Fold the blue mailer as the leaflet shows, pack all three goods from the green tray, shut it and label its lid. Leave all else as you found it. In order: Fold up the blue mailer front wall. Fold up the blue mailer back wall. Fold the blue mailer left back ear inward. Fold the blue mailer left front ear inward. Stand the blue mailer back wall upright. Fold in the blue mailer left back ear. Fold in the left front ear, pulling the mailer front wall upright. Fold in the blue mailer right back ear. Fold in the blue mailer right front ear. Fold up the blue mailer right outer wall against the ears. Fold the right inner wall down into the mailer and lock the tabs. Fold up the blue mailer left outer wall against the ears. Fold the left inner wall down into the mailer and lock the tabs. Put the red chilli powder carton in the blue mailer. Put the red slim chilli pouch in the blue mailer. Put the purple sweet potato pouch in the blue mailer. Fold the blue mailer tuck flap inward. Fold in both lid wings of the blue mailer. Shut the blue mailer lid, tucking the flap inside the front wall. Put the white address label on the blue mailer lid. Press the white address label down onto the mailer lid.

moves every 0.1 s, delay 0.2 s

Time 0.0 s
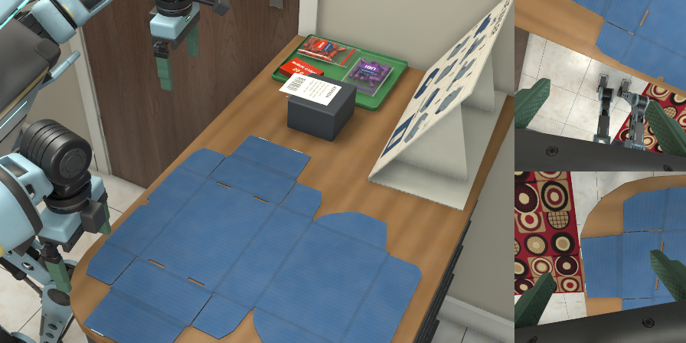C542 R433700418499600500532500595110e379657364 L461679518499600500467500406110e444648590

hold
R500497500e502504499 L500498500e503503499
R500491500e506509499 L499492500e508506497
R500485499e507508499 L499484500e510504496
R500479499500500499500e507502501 L500478500500500499500e509498494
R500473500e507496503 L500473500e507493493
R499472500e506493504 L499473500e505490493
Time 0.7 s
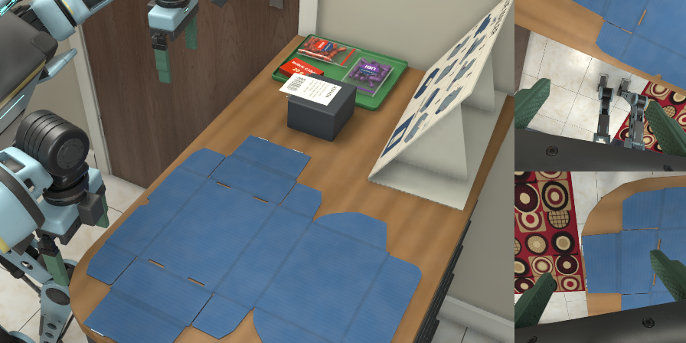C542 R433693418500600500532500595110e381659364 L461672518500600500467500406110e448648588

R499477500e504490504 L499477500e503489495
R500481500499500500500e502489503 L500480500e501487497
R500480500e502488503 L500480500500500500500e499484499
R500479500e501487503 L500480500e497481500
R500482500e500488503 L500482500e497482500
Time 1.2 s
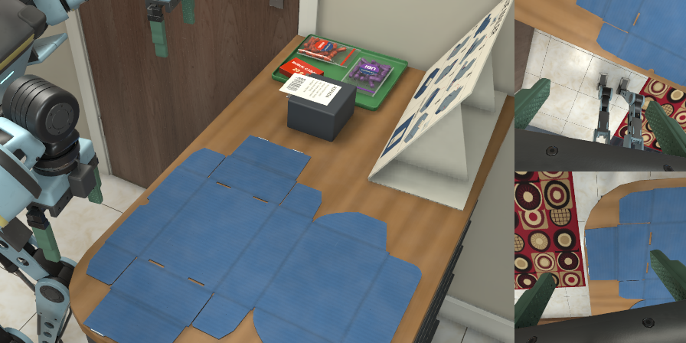C542 R432679418501600499532501595110e383654366 L460659518500600500467500406110e449641585

R500482500e500489504 L500482500e497482500
R501482500e499488504 L501481500e496480500
R501486500e498490504 L501486499e496482500
R501495499501500501500e498497504 L501495499500500501500e497489501
R501501499e500503502 L501501499
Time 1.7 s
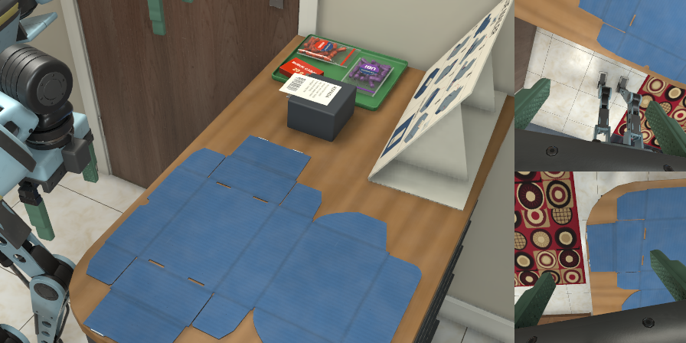C542 R433669418500600499532501595110e383647368 L461648518500600500467500406110e447631585

Re502504501 L501503500
hold
hold
hold
B500502499
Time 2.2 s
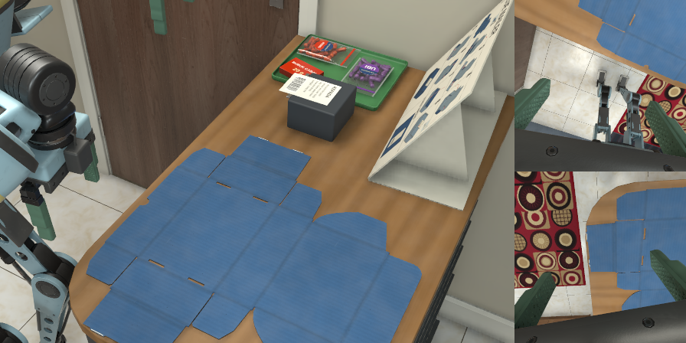C542 R433670418499600500532500595110e383648369 L461649518500600500467499406110e447630585

B502507496
R500499501 B505514491
B506519488
B506518489
B504512494
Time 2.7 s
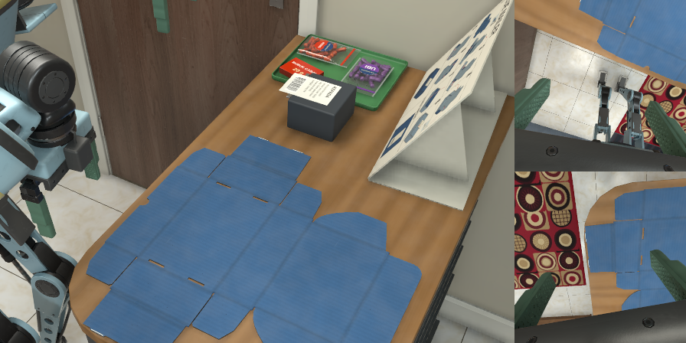C542 R434670420500600500534500594110e383648372 L465649519500600500465500406110e452630587

hold
hold
hold
hold
hold
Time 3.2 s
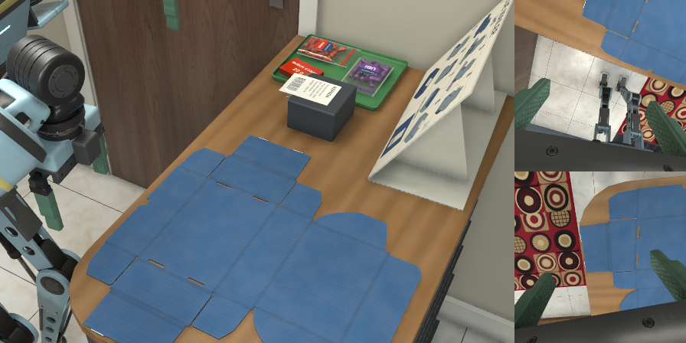C542 R435670422500600500535500594110e384648374 L466649520500600500464500407110e455630588

hold
hold
hold
R500503503500505500483e498496499 L516502487493501493460e498496503
R501508507500511500500e496489498 L532503474486503485460e499497504
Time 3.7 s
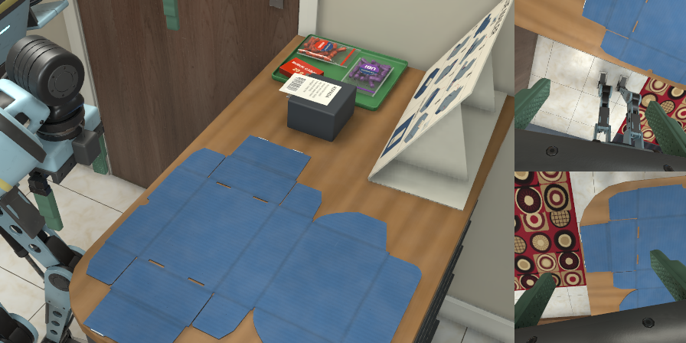C542 R435670422500600500535500594110e384648374 L467649521500600500464499407110e455630588

R501513511500518500500e495485498 L539500469484504480460e500502502
R501518514501524499500e496482500 L542496468484505477462e502507501
R502519516501528499500e497480501 L545488468484507474500
R502520516501529499500e502490503 L546483469485509472500
R501520517500529499500e506500504 L544475470486510469500
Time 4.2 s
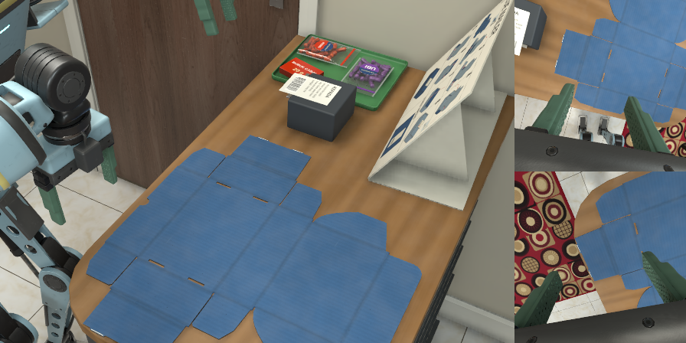C542 R436678428500600500567500574093e382640374 L488648505534589471454489412049e455632589

R501520517500529499500e508504505 L542467471487511466500
R502521516501529500500e509505506 L536461473490513463500
R502521516501529500500 L530456475492514460500
R501520516501529499500 L521453476494515458500
R501520517501529499500 L511451478496515456500
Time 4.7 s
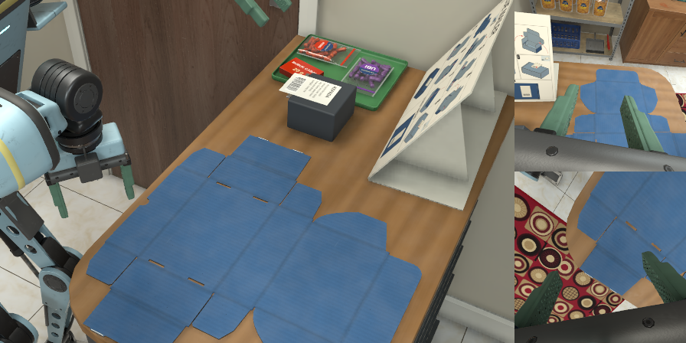C542 R436689437501600500596499528093e387641377 L509630489569546444433509426049e456636589

R502520516500529499500 L498451479499515454500
R501521516500529499500 L487454479502516453500
R501520516501529499500 L476460480505516452500
R502519515501527499500 L466469480506516451500
R501515511500521500500 L457481481508516450500
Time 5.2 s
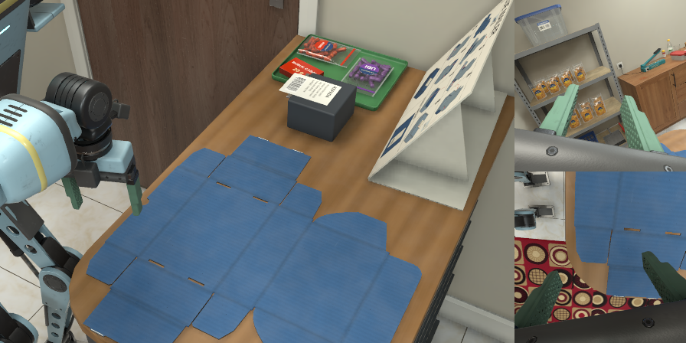C542 R437701446503600499596497473093e393646382 L507605478562487423447565446049e457642590

R501509507500514500500 L451493482511516449500
R500504504500507500500 L447507484513516449500
L446521486514516450500
L448536489516516451500
L453548493517516453500e498499505
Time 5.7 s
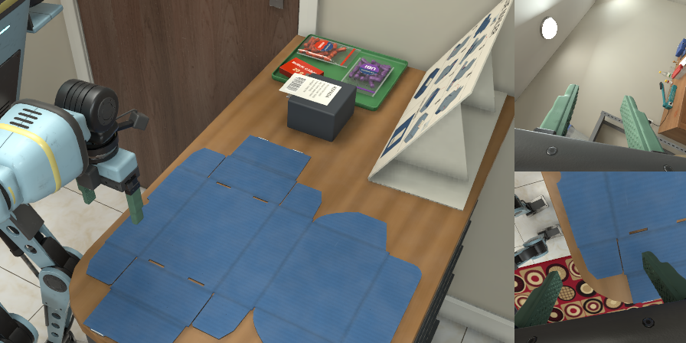C542 R437706450503600498587496451093e396648384 L477606468505472404524593474049e457646591

L461558499519516454500e498498504
L469567504520516455500e498494503
L479572511522516457500
L488575517523515460500
L498573524524515462500
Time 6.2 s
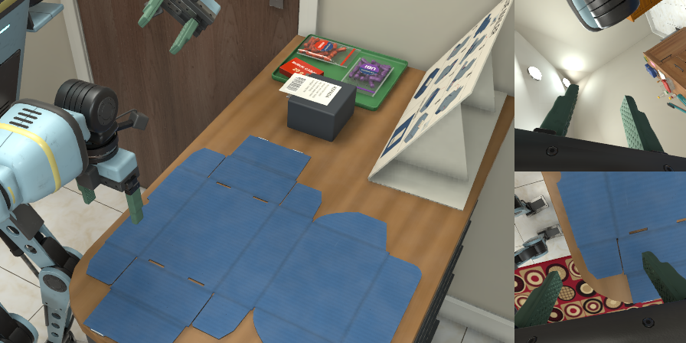C542 R437706450503600498587497452093e395648384 L461637468472515405581557485049e456643594

L506572529525515464500e497485501
L515567535526514467500
L520560539527512470500
L525552542527511473500
L528544544527510475500
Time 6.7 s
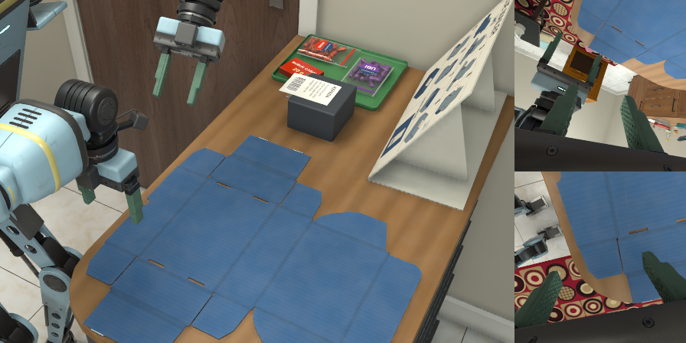C542 R437705450503600498587496452093e395648384 L466678488483577439596500473049e454637595

L530535546527508478500e498486497
L529527546526507481500e498486497
L527520545525506483500e498488497
L524514540523504485500
L515506524514502491500
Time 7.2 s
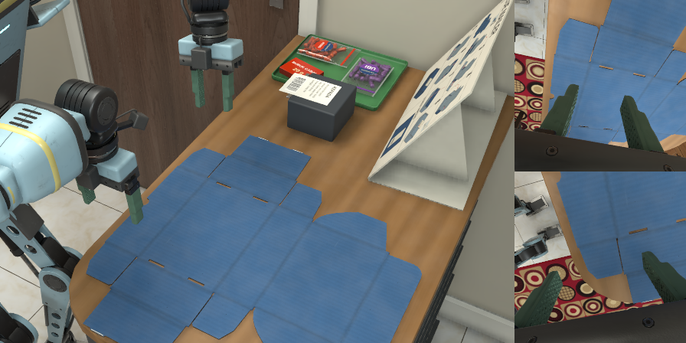C542 R437706450503600498587497452093e395648384 L480694510508598480588484456049e453631595

hold
hold
hold
hold
hold
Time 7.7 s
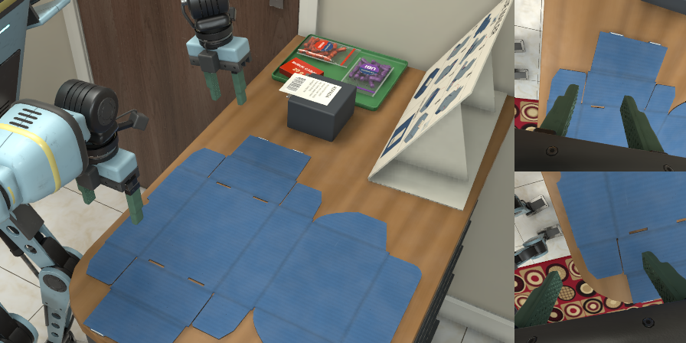C542 R437706450503600498587496452093e395648384 L484695517515598492586483452049e453630594

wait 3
R502503504 L497503496
R505507509 L495508491
R509513515 L492513485
R511516518 L490516481
R509514516e512505514 L491514484
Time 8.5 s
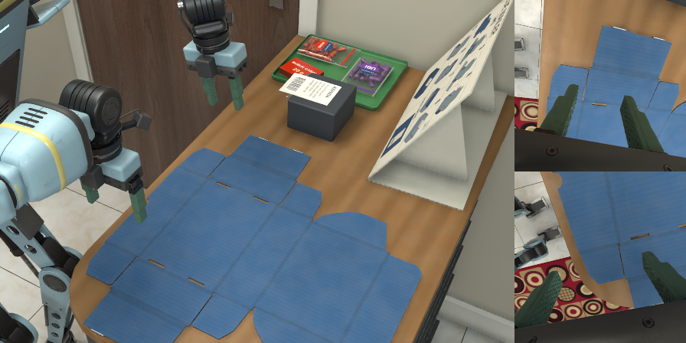C542 R439709453503600498588496452093e399649388 L482699513515599492586483452049e454631591

R506509511e507502508 L494509490
R502504505e503501504 L497504495
R500501502
hold
hold
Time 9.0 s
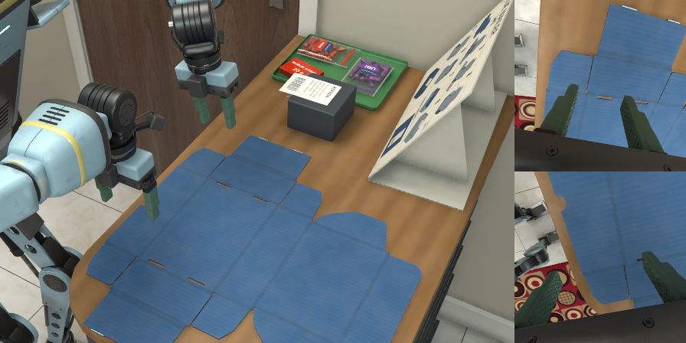C542 R442713458503600498588496452093e402651392 L479703508515598492586483452049e456632586

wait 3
L501499501
hold
L500500500
hold
hold
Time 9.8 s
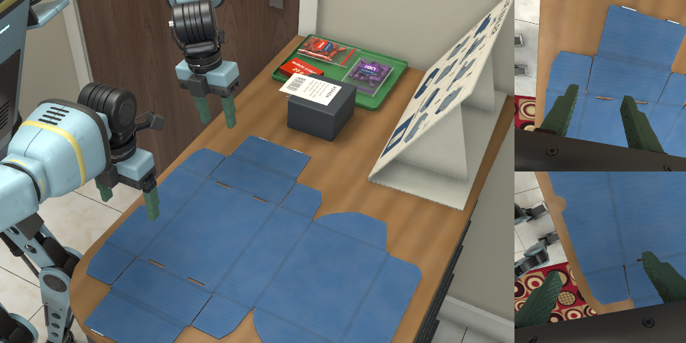C542 R442713458503600498588496452093e402651392 L479703508515598492586483452049e456632586

R500511500
R501523500
R502533501
R502535501
R500529501501500500500
R500519500
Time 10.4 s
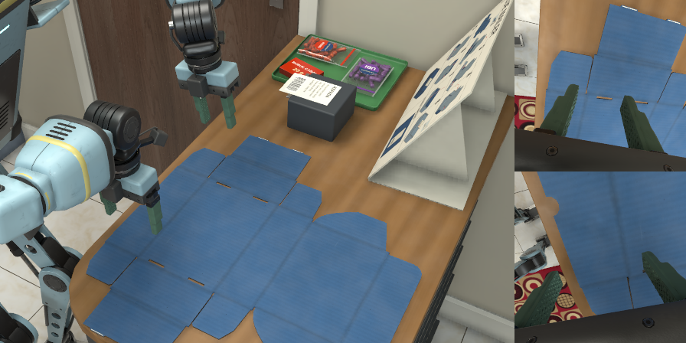C542 R443726459503600498588496452093e403658393 L479703508515599492586483452049e456632586

R500511500
R500507500
R500506500
hold
hold
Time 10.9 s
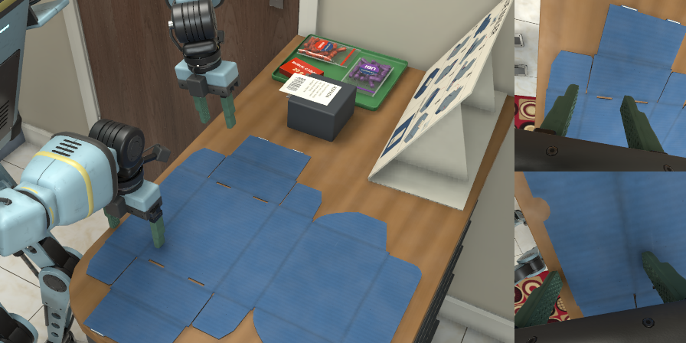C542 R443731459502600499588497452093e403662394 L479703508515598492586483452049e456632586

R500505500499500499486
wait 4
R501506499
R501508499500501500500
R501510499501501501500 L501500500
R501512499
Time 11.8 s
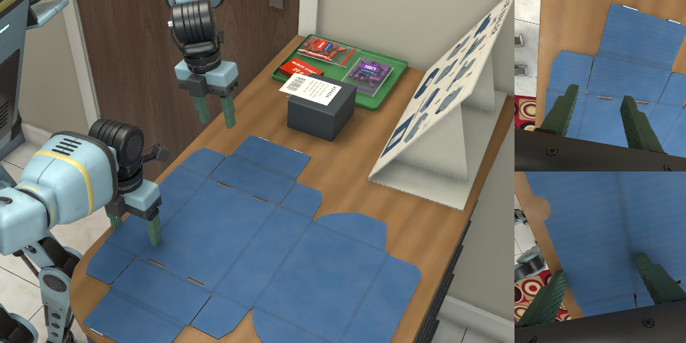C542 R442731459503600498588497452079e403662394 L479703508515598492586483452049e456632586

R501513499502500502500
R501514499
hold
R501514499501500503500
hold
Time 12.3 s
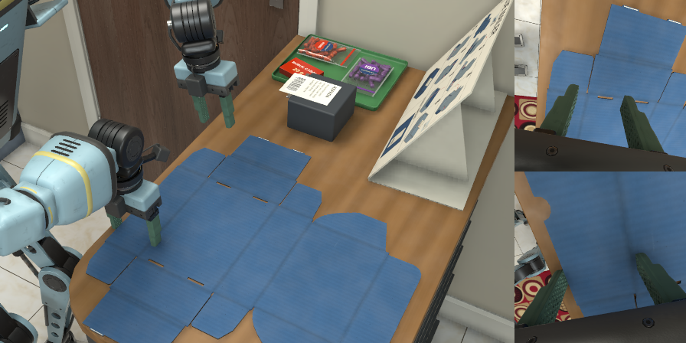C542 R442731459503600499588497452079e403662394 L479703508515598492586483452049e456632586

hold
R501513499503500506496 L496502494499500498500
R501511499506500509500 L487505488497500496500e501495495
R501509499508500514496e500509501 L476508480495500493500
R502508499510500517500e501509505 L468510473493500490500
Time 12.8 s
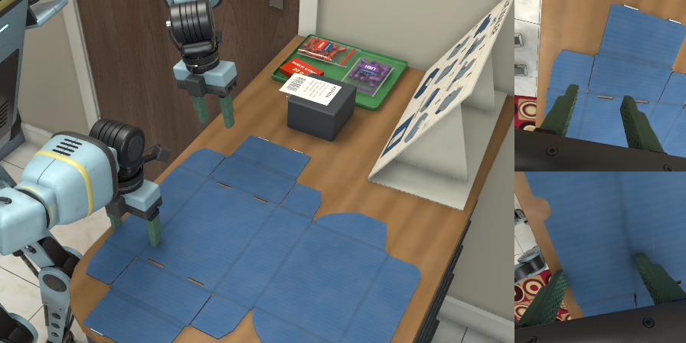C542 R442731459498600501588502452079e403662394 L476704506518598490585479452049e457631585

R502507499511500519500 L465510470492501489500
R502507498511500519500 L463513469493501490500
R502507498511500519496 L463511469492501490500
R503507497511500520500 L465511470492500490500
R503507497511500519500 L477514474493500490500
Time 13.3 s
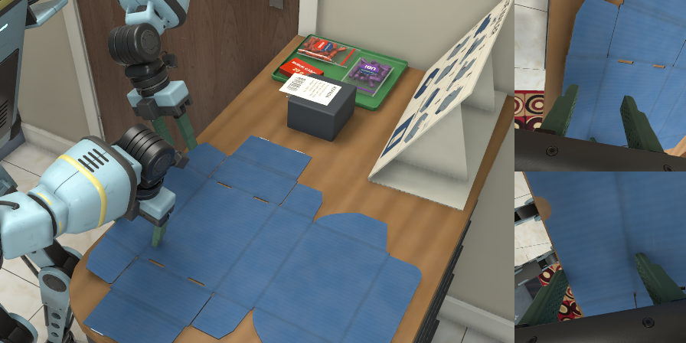C542 R443728459474595514583530454078e404665397 L457709492535591479579459455049e460632570

R503508497510499518500 L492517477494500490500
R503509498508499514496 L508521482496499491500
R502511498507500510500 L518522487497498492500
R501512499504500506496 L518517491498499494500e501513490
R500513499502499503500 L512512494498500496500e500507493
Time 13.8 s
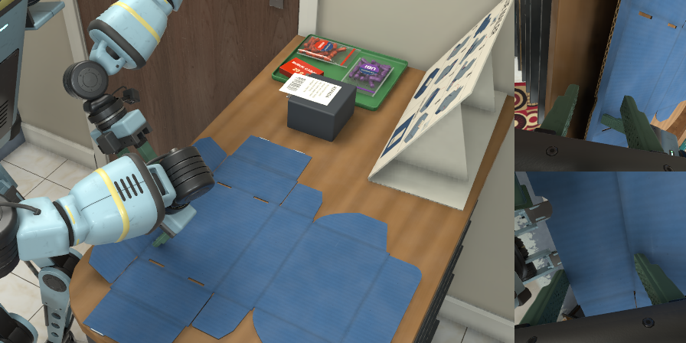C542 R445724458450582528571557460075e407669403 L451718480552580470570440461049e462642553

R499514499501499502505 L506506497499500498500
L504502499
hold
hold
hold
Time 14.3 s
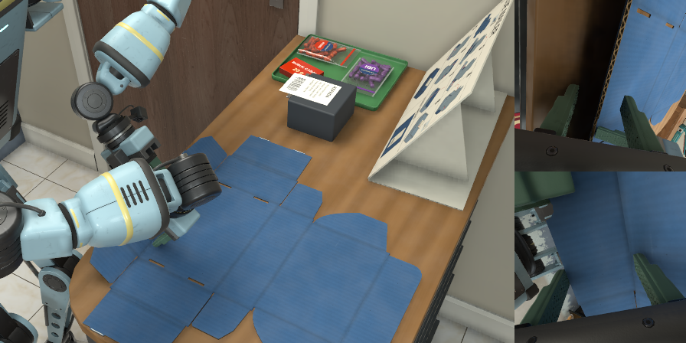C542 R445724458448580530570560461075e408669404 L455722478556576469567436463049e463644551

hold
L503501499
L504502498
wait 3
L502500500500500500460
L502501500500500500460
L502501499500500500460
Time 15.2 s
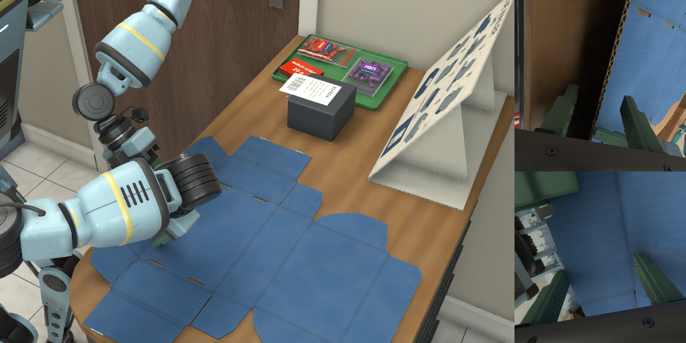C542 R445724458448580529570560461075e408669404 L455723478556576469567436463049e463644551

L502501499500500500466
hold
hold
R499516500500499500505
hold
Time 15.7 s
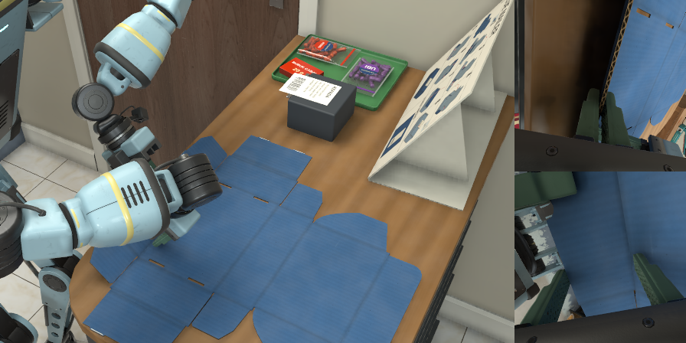C542 R445724457446578531568562462074e408669404 L455722478558575468566434463003e463644551

hold
hold
hold
hold
R498508498499500499517
R496498494
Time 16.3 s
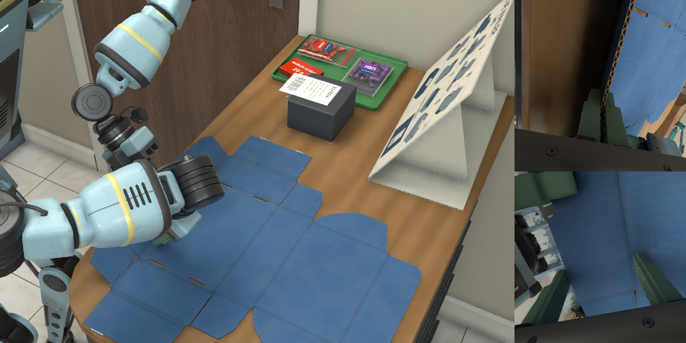C542 R445724458446578531568562462073e408669404 L456722478558575468565433464003e463645551

R495484484501500498500
R497473471502502497500
R499470466506504495500
R501477460510506493500
R504481456512507492500 L495501500501499503500
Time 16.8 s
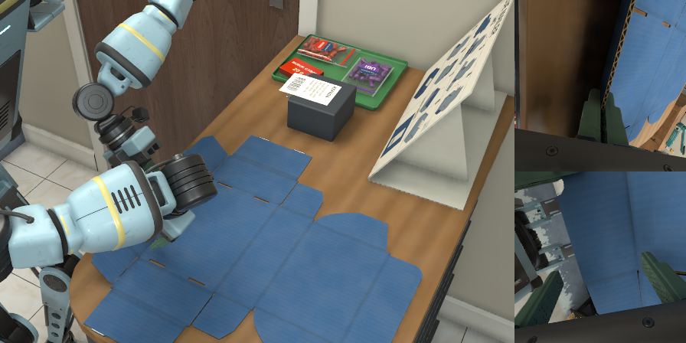C542 R443715450449579534570561463090e402665393 L456722477558575468566434463002e463644551

R506483454513507492500 L490498500502499505500
R506483454513507492500 L481493498502498507500
R506483455513507492500 L473489498501497508500
R506483455512507492500e479496483 L467485497501497510500
R505483455512507492500 L465483497501497512500
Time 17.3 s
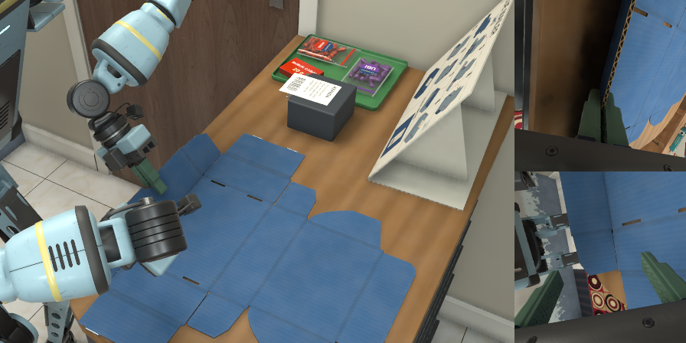C542 R446704425468575558574558467090e387664377 L450719477554579471571439464002e462642548

R505483455512507492500 L466480497500498513500e497488495
R505485458512506492500 L468478497500498514500
R504489471509505495500 L473476497500498516500
R502495483505504500500 L478473498500499517500
R500500494504505507500 L484469499500501519500
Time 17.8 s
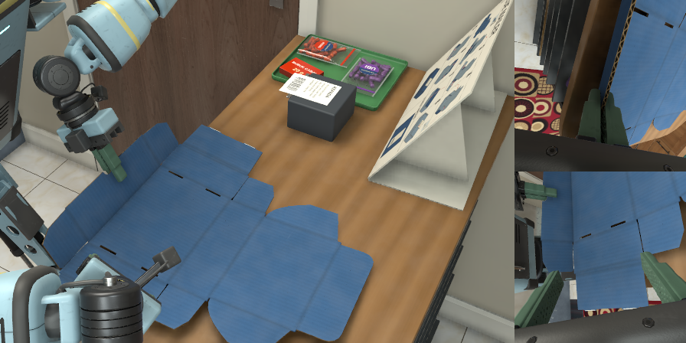C542 R449695401487563577579553470090e380663372 L432708476537590475584457467002e460636545

R498504500505508515500 L488467499500501520500
R495507501507510521500 L490468499500501520500
R495507500508511524500 L492471499500501518500
R495508500508512526500 L494479499500501513500
R495508500508513526500 L496488500500501508500
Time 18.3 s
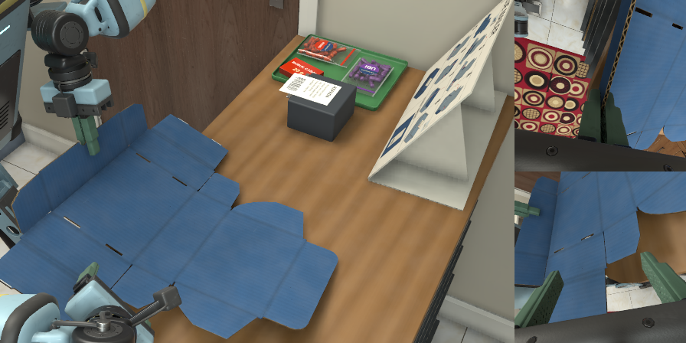C542 R448695398485551585558574466090e382666374 L424690475505597475593487466002e461633555

R496507500509513526500 L498495500
R496507500509512526500 L499499500500500502500
R496507500508512525500
R497507499508512525500
R497507499508512525500
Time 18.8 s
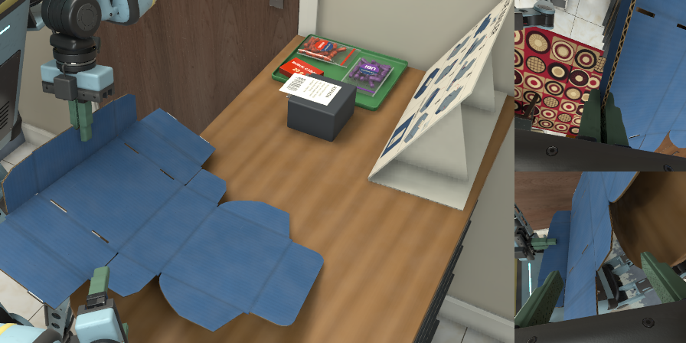C542 R446699399487529595507596472090e381672375 L422685475495597475594496465002e461634557

R498507499508512524500
R498505499506509519500
R499503500504506512500
R500502501502503506500
hold
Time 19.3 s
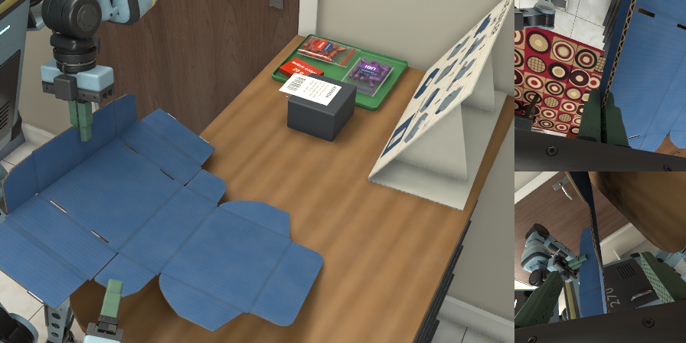C542 R444702398499513599463592487090e375677373 L422685475495597475594496465002e461634557

hold
hold
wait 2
L498500500e500497502
hold
hold
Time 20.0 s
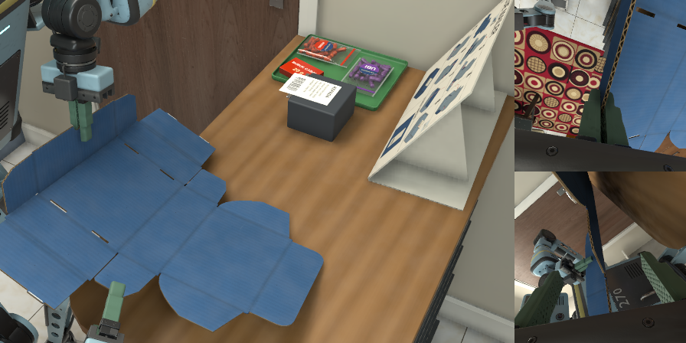C542 R444703398500512599460591489090e375677373 L422685475495597475594496465002e461633557

hold
R503502506e501498500
R506504515e502500501
R510507526e503504503
R513510535e505507506
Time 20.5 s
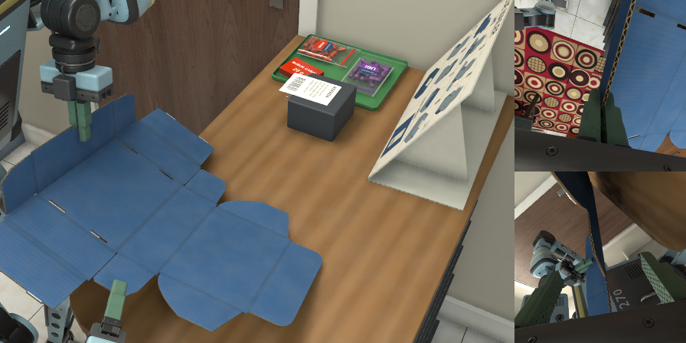C542 R446703401500512599460591489090e375677373 L422685475495597475594496465002e461632557

R515512539e507509508
R515511537e509508508
R511510528
R507505518 L500500500
R504502509
